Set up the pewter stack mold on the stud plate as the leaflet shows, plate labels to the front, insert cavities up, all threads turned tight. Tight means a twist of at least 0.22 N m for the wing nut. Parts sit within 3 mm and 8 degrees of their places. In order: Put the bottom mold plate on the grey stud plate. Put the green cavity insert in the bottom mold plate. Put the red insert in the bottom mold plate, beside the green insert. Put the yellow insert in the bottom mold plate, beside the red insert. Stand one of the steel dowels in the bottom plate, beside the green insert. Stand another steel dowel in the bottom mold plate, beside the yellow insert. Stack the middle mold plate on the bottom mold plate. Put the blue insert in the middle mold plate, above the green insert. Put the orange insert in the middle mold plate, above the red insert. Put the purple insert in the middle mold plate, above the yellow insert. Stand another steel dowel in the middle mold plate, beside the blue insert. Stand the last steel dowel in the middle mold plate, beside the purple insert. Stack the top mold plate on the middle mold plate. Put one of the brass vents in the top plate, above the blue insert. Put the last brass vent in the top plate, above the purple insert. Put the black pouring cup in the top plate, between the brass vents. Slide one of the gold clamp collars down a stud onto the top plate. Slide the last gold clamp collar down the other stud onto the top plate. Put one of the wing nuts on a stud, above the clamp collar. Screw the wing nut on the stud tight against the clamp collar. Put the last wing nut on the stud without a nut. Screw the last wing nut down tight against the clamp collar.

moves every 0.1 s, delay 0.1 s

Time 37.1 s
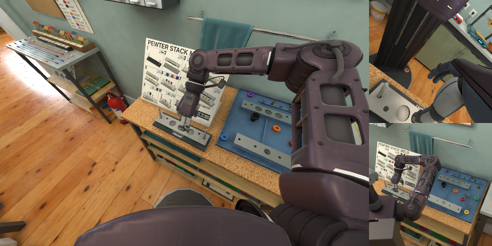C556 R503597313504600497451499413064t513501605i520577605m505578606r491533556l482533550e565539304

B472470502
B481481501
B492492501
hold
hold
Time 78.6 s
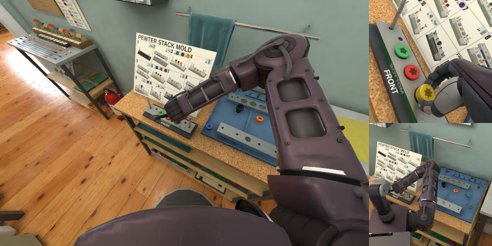C556 R488617332500600500500500600025t513521604i520559605m506559605r491535547l482535543e547539310

R500505499
R500504499
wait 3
Rt501509498i500495499m500495498
Rt501500500i500499500m500499500
Rt500498500i500502500m500502500
Rt500496500i500504500m500504500
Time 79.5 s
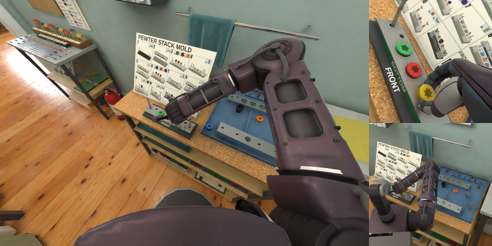C556 R488619332500600500500500600027t513520604i520559605m506559605r491535547l482535543e547540310

Ri500504500m500504500
hold
Rt500498500r500500501l500499501
Rr500499505l500500503
Rl500499503
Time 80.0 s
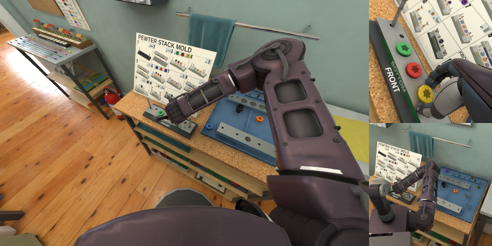C556 R488619332500600500500500600035t513515604i520563605m506564605r491535548l482535543e547540310

Rl501498505
Ri500501500r500500502
Rr500500502
Rm500501500l500500502
R499498499r500500502
R501489499
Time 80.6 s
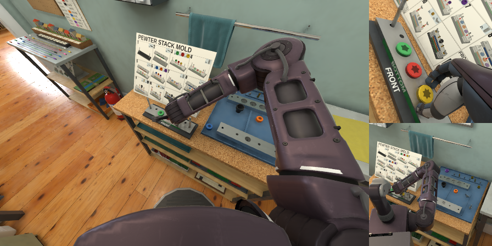C556 R488619332500600500500500600036t513515604i520564605m506564605r491534554l482533549e547540310

R505477499500501500500t500505500i500494500m500494500
R514465500500502500500i500490500m500490500e518473491
R522457500500503500500i500495500m500495500e526466486
R531458500500503500500t500504500i500495500m500495500e534469482
R538464501499504500500e540476479
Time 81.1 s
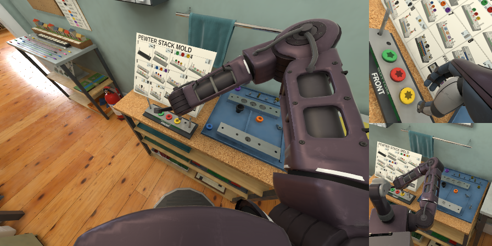C556 R494606332500600500503500600025t513519604i520557605m506557605r491534555l482533550e554531306

R546477503499505500500t500504500e545487478
R553491505500506500500e546498477
R556500506500507500500t500508498i499496499m499496498r500500499l500500499e545506476
R556504508500507499500t500502500i500499500m500499500r500499500l501500500e543509475
R556505509500507499500t500499500i500501500m500501500r500500501e539511474
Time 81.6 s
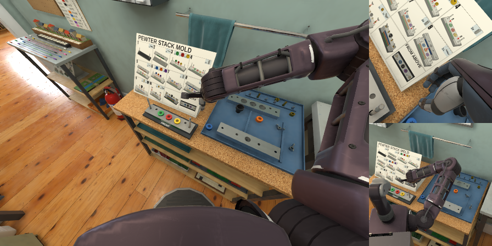C556 R518597334499600500512500599016t513525604i520553605m505553605r491534555l482533550e576526295

R555506511500507499500t500497501r500500501
R554508512500507500500e536522473
R554508513500506500500e531525474
R555509515500506499500e527525475
R553509516500507499500e522526478
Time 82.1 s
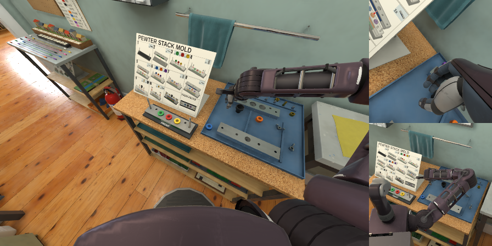C556 R547600340499600500524500597017t513524604i520554605m505554605r491534556l483533550e595534281

R552510518501507499500e516524483
R552511519501507500500
R551511521500507500500
R550511522500506500500
R550512524501506499500
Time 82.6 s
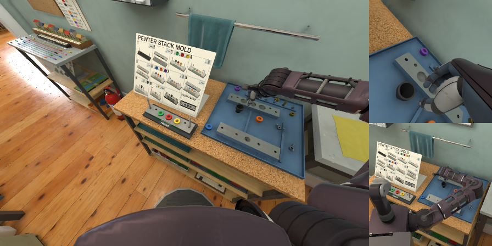C556 R575606350499600499535501594018t513524604i520554605m505554605r491534556l483533550e603544273

R550513525501507499500e495505509
R547513526501507499500e491504515
R546512528501506499500
R542512526501505499500
R535511523501505500500
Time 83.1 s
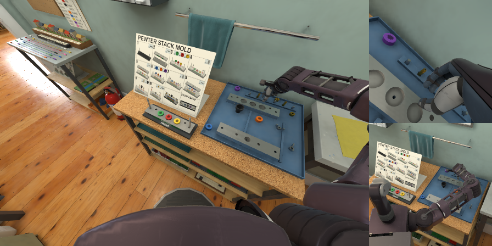C556 R601613363500600499545501589018t513524604i520554605m505554605r491534556l483533550e600548278

R525508518501504500500
R516505513501503499500
R506502506
R501500502
hold
